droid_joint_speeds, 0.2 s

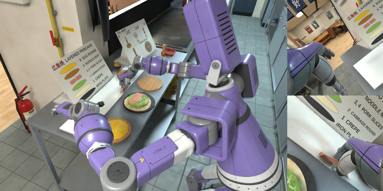R joints 91 26 -58 58 52 -62 11, 695 -184 27, -6 -6 -100, 97 24 -7, 1, tips 16 42 122, 21 57 124, 4 58 124, -12 56 122. L joints 103 73 -73 107 50 -49 46, 602 336 190, 34 0 -94, -94 0 -34, 96, tips 15 12 123, 21 -106 124, 4 -106 125, -13 -107 122. Torso joints 423. Base. Camera -31 699 824, 44 -67 -60, -83 -56 2

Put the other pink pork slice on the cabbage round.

[0.00, 0.00, 0.00, 0.01, 0.00, -0.01, 0.01, 1.00, 0.003, 0.012, 0.000, 0.000, -0.007, -0.002, 0.000, -0.006, 0.001, 0.000, -0.012, 0.000, 0.00, 0.00, 0.00, 0.00, 0.00, 0.00, 0.00, 0.00, 0.000, 0.000, 0.000, 0.000, 0.000, 0.000, 0.000, 0.000, 0.000, 0.000, 0.000, 0.000, 0.000, 0.000, 0.000, 0.00]
